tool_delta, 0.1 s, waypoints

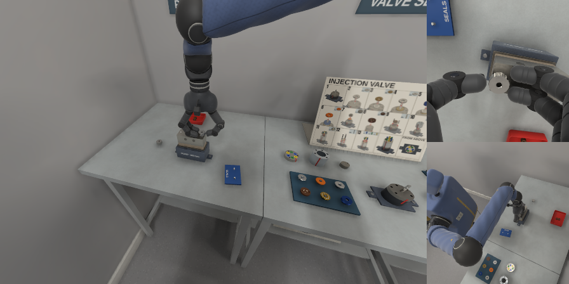R -43 358 466, 0 100 0, -99 -1 13, 27, tips 0 -26 158, 15 24 160, -15 24 160. Base. Head 3 40. Camera 477, 0 65 76, 100 0 0

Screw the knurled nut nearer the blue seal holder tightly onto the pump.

R499500500500500430501t500500500i500500500m500500500 B500500500 E501500
